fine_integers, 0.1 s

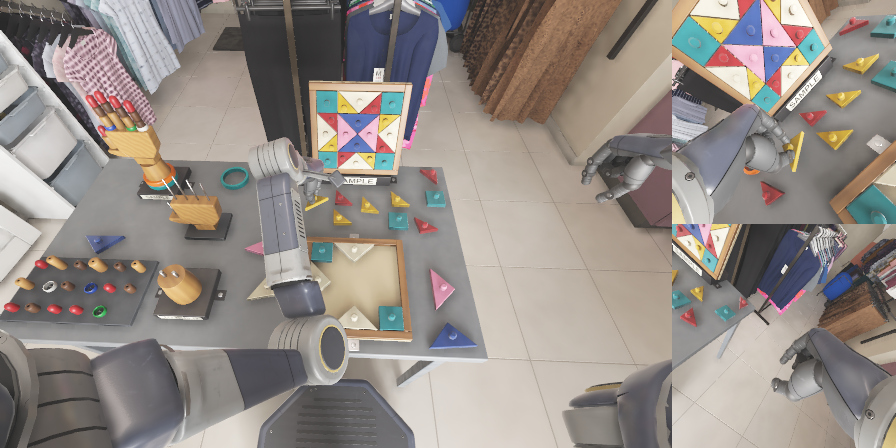R 481 -461 222, 0 0 -100, 99 17 0, 14, tips 15 26 125, 16 67 126, 6 44 74, -10 40 66, -21 40 59. L 572 70 73, 0 0 -100, -96 27 0, 2, tips 15 -34 124, 16 -58 125, 6 -44 69, -10 -40 61, -21 -40 55. Base. Head 2 55. Camera 106 0 618, 57 2 -82, 3 -100 0
48097,-46085,22170,-20233,-24027,-59,1416,1505,2628,12460,1560,6705,12596,646,4384,7414,-1013,4023,6604,-2125,3955,5900,57211,7035,7331,-18945,25005,-1,232,1504,-3355,12425,1622,-5753,12490,625,-4421,6886,-962,-4024,6098,-2096,-4016,5518,0,0,0,329,9572

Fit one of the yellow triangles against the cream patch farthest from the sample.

48087,-46061,22197,-20235,-24029,-58,1427,1509,2585,12466,1535,6629,12593,642,4391,7430,-1021,4019,6558,-2091,3959,5904,52649,4700,7581,-15793,27192,89,35,1602,-4439,12116,1772,-4796,12140,623,-4417,6664,-966,-4036,5879,-2090,-4017,5367,1,6,-1,320,9572
